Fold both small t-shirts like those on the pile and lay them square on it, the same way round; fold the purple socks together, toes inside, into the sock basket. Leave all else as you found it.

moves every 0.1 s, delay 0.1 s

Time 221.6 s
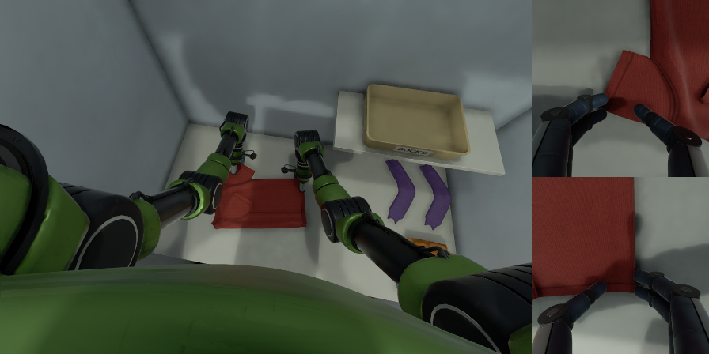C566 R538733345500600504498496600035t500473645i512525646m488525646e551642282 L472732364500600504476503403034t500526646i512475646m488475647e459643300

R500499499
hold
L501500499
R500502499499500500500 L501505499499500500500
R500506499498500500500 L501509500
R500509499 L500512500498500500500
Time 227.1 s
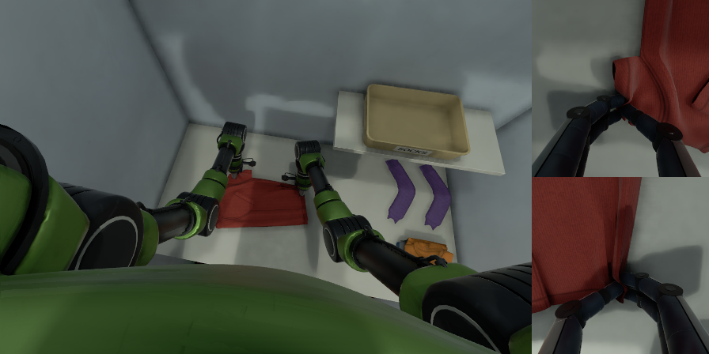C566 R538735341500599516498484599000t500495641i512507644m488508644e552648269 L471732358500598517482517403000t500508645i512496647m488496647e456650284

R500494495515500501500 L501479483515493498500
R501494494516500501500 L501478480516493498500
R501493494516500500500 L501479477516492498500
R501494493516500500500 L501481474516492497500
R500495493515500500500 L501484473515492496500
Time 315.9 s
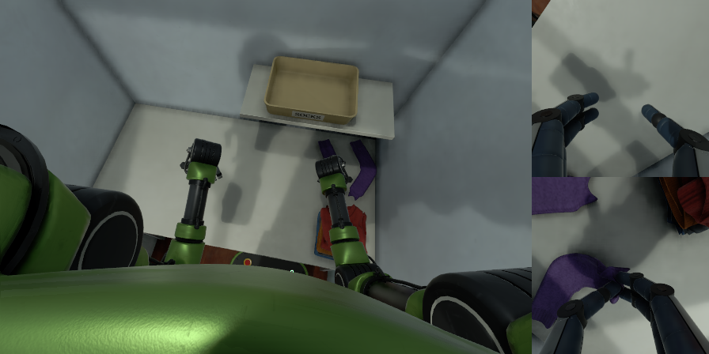C566 R563723344500600500440500420000t500492645i512503647m488503646e558653245 L451698345500600500448500586056t500537646i512464647m488464647e448653245

R492454498500499500500
R489453497500498500500
R487451497
R484450498499498500500
R482450499499498501500
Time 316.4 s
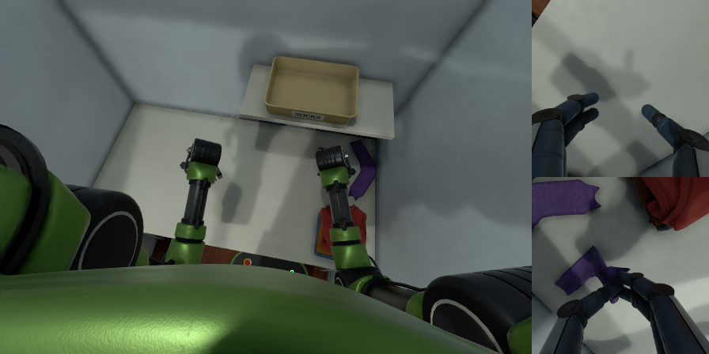C566 R558702344501600501442501419000t500492645i512503647m488503646e558654243 L451698345500600500448500586056t500537646i512464647m488464647e448653245

R480452499499498501500
R479454500500498500500
R477457501500498500500
R475460501500497500500
R474463502
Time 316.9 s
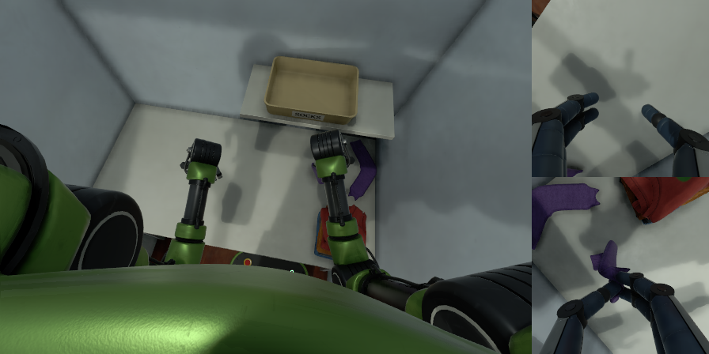C566 R551685344500600500444501417000t500492645i512503647m488503646e556653247 L451699345500600500448500586056t500537646i512464647m488464647e448653245

R472466503500497500500
R470469504
R468472505499498500500
R467475505499498500500
R468477505
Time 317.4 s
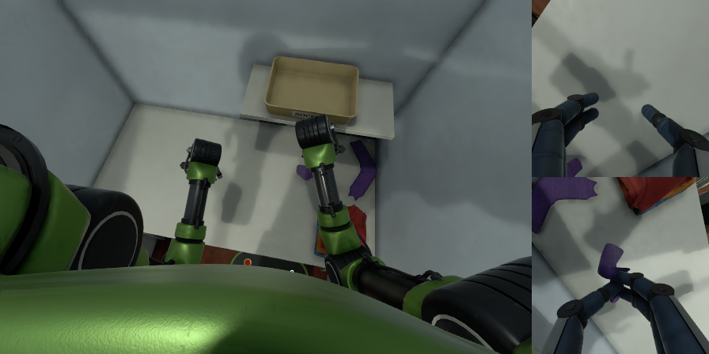C566 R538672346501600500447500415000t500492645i512503647m488503646e552652256 L451699345500600500448500586056t500537646i512464647m488464647e448653245

R470480505500498501500
R472483505
R477487504
R485491502500499500500
hold
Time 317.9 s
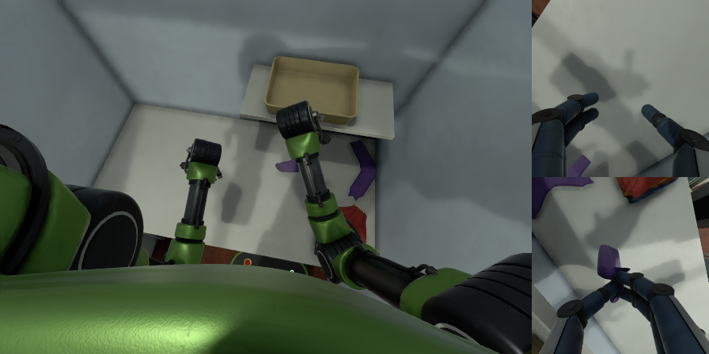C566 R527665348500600500449500414000t500492645i512503647m488503646e548650263 L451699345500600500448500586056t500537646i512464647m488464647e448653245

hold
hold
hold
hold
hold
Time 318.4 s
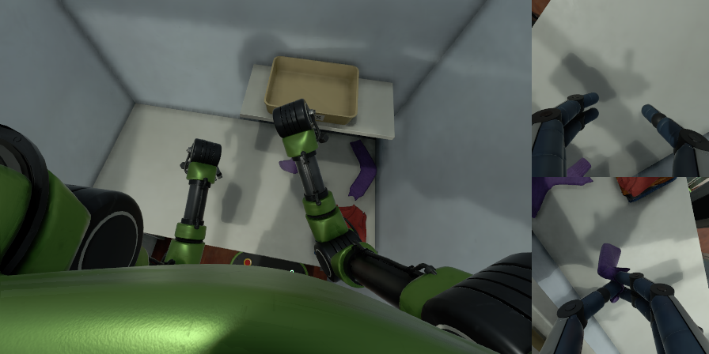C566 R526665348500600500449500414000t500492645i512503647m488503646e547649263 L451699345500600500448500586056t500537646i512464647m488464647e448653245

hold
hold
hold
hold
hold
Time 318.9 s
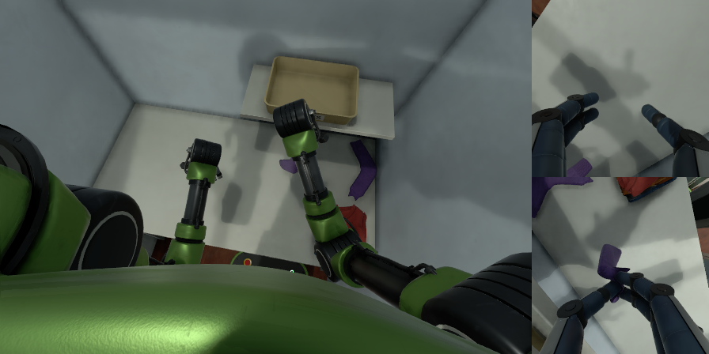C566 R527665348500600500449500414000t500492645i512503647m488503646e547649263 L451699345500600500448500586056t500537646i512464647m488464647e448653245

hold
hold
hold
hold
hold
